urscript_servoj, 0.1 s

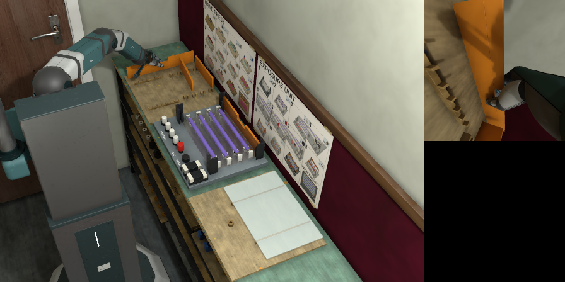R joints 42 91 46 -14 -57, 635 -536 861, 3 -70 -71, 100 1 3, 3, tips 15 39 125, 24 56 125, 7 57 126. Torso joints 811. Base. Camera -1279 75 2225, 66 -31 -68, -42 -91 0
servoj([0.7244, 1.5932, 0.7965, -0.2389, -0.9949])
rq_move(248)
set_thumb([0.015, 0.039, 0.125])
set_index([0.024, 0.056, 0.125])
set_middle([0.007, 0.057, 0.126])
set_torso([0.811])
set_base([0.000, 0.000, 0.0000])

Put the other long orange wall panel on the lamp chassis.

servoj([0.7246, 1.5551, 0.8418, -0.2462, -0.9946])
rq_move(253)
set_thumb([0.017, 0.056, 0.118])
set_index([0.023, 0.050, 0.123])
set_middle([0.006, 0.048, 0.122])
set_base([0.000, 0.000, 0.0003])
